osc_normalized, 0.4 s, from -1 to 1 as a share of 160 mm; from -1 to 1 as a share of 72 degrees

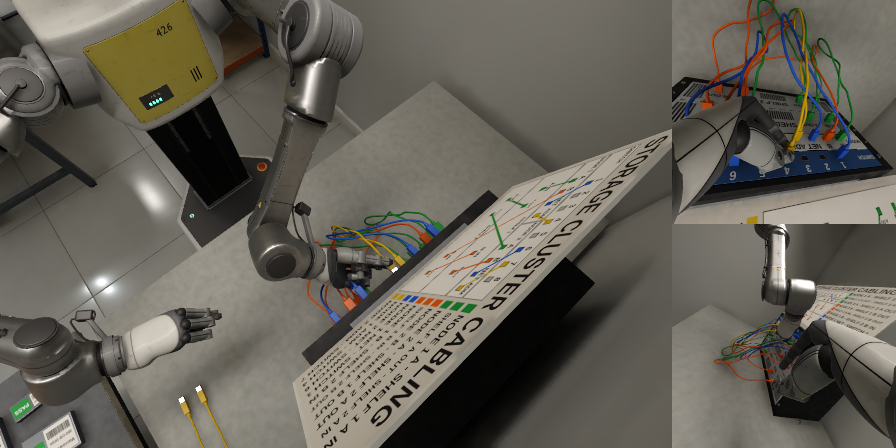R 599 -241 239, 13 50 -85, 30 80 52, 8, tips 16 34 134, 17 68 135, 7 47 80, -11 43 71. L 742 91 258, 64 77 -6, 0 7 100, 0, tips 17 -41 134, 17 -61 137, 7 -49 68, -11 -47 60. Base. Camera 828 -102 941, -29 24 -93, 65 76 -1

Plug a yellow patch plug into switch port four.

[-0.002, 0.000, 0.001, 0.000, 0.000, 0.000, 0.84, 0.000, 0.000, 0.000, 0.000, 0.000, 0.000, 0.000, 0.000, 0.000, 0.000, 0.000, 0.000, 0.035, 0.001, 0.011, 0.000, 0.000, 0.000, 1.00, 0.000, 0.000, 0.000, 0.000, 0.000, 0.000, 0.000, 0.000, 0.000, 0.000, 0.000, 0.000, 0.000, 0.000, 0.000]
